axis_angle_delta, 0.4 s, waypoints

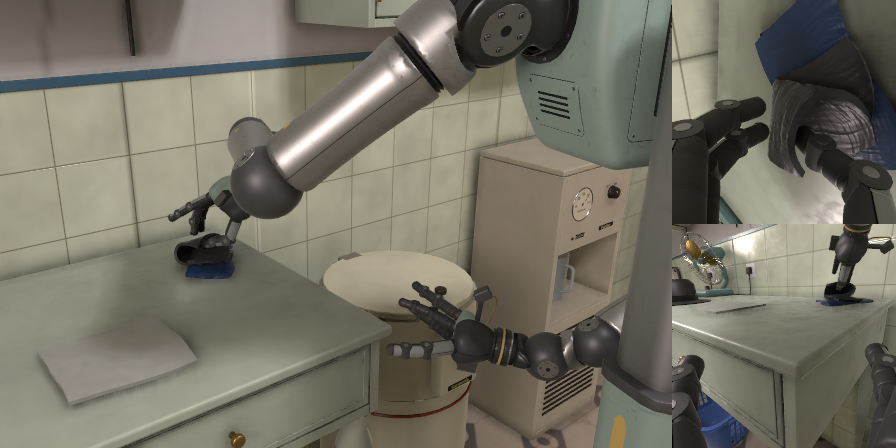R 232 242 859, 55 82 12, 83 -56 4, 126, tips 0 -76 144, 23 102 130, 0 74 147, -23 103 129. L 612 494 915, 37 52 -77, -65 -45 -62, 18, tips 0 16 145, 23 -23 147, 0 -20 148, -23 -65 152. Camera -634 701 1393, 87 -34 -34, -37 -93 0

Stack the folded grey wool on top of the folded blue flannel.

right position: 0.0 0.0 0.0; thumb: 0.0 0.0 0.0; index: 0.0 0.2 -0.3; middle: 0.0 0.0 0.0; ring: 0.0 0.0 0.0
left position: 0.0 0.0 0.0; gripper: 1.1; thumb: 0.0 0.0 0.0; index: 0.0 0.0 0.0; middle: 0.0 0.8 -0.1; ring: 0.0 0.3 0.0
